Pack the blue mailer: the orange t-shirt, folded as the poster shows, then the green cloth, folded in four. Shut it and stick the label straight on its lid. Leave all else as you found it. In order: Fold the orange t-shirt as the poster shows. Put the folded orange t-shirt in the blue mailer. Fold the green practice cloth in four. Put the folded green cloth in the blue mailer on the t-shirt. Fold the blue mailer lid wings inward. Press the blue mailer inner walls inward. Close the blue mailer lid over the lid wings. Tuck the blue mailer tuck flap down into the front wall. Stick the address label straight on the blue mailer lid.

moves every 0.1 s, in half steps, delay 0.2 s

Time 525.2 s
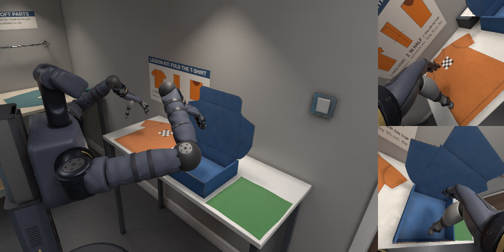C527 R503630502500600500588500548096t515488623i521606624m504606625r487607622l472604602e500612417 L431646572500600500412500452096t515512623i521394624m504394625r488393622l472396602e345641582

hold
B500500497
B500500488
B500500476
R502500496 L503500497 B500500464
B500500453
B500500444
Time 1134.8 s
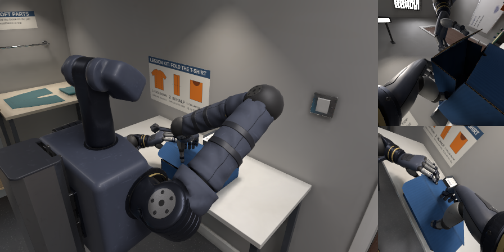C527 R499643471503599512519487597071t515504625i521590626m504589625r487590622l472592608e547559395 L489656504590542504459584534058t513487624i521412625m504416625r487420622l472418609e369658474

R501506499506500500500
R503510497511500498500
R504510499514500498500t500504500i500498500m500498500
R503506500514498498500t500501500m500499500r500499500l500499500
R503508500516498497500t500504500m500499500
R503508500516498497500t500508500i500497500m500498500r500498500l500499500 L503508500
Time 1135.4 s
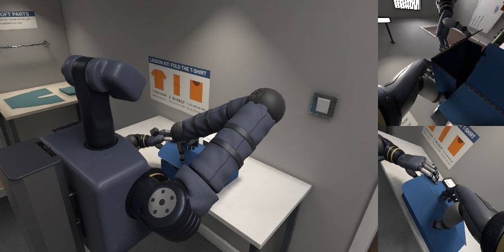C527 R499644471504598521519479596070t515504625i521589626m504589625r487590622l473592608e550563396 L489656504590542504459584534058t513487624i521412625m504416625r487420622l472418609e369658474

R506510500517498498500t500512500i500495500m500497500e510520502
R506508500517498498500t500508500i500497500r500498500l500498501e513522502
R504506502517498498500t500510500i500495500m500496500r500498500e515528502
R507508502519496497500t499499500i501500500m500499500r500497500l500497501
R507510502519496497500i500501500
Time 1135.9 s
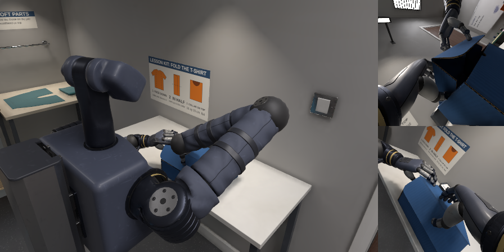C527 R500646471506593536516464592060t516510625i521584626m504586625r487588622l473590609e554569396 L489656504590542504459584534057t513487624i521413625m504416625r487420622l472418609e369658474

R507508502519498497500t499499500i500499500m500499500r500497500l500498500 L503508500
R508508500519498497500t499505500i500496500m500498500l500498500 L503508500t502506500
R508510500520496498500t499510499i500494500m500497500r500496500l500496500 Lt503508500i500499500m500498500r500494500l500494500
R510510502521496497500t499513499i500495500e516534499 L503508500t503510500
R510508502521496497500t499509499m500498500r500497500l500497499e511532501 L503508500t504511500
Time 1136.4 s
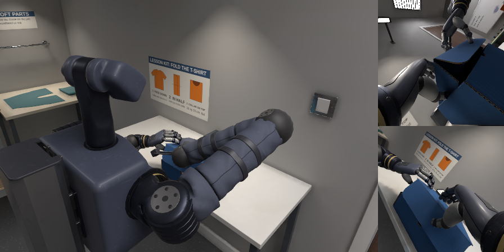C527 R501647471507585552512448584057t516510625i521581626m504583625r487584622l473586610e558579396 L489656504590542504459584535055t512485624i521415625m504416625r487420622l472418609e369658474

R507508502517496498500t500510499i500495499m500496499 Lt505513500
R507508502511498498500t499498500i500502500m500498500 Lt506514500
R506506503507500499500 L500510500t507515500
R504504504t498495500 Lt508517500
Lt508518499
